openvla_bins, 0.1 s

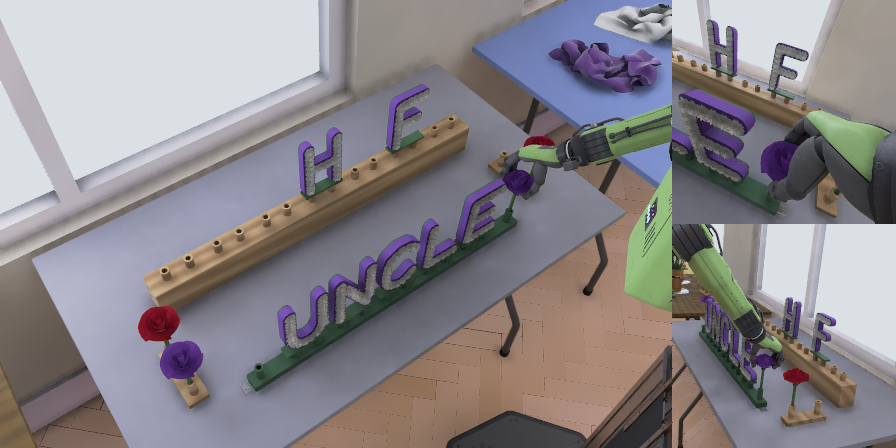R 424 -90 1525, -28 71 64, -62 -64 45, 51, tips 15 15 124, 21 81 125, 4 80 125, -12 76 122. Base. Camera 2055, 1 -62 -79

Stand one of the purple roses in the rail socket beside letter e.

128 128 128 128 128 128 91 128 128 128 128 127 128 128 128 128 128 127 128 128 128 128
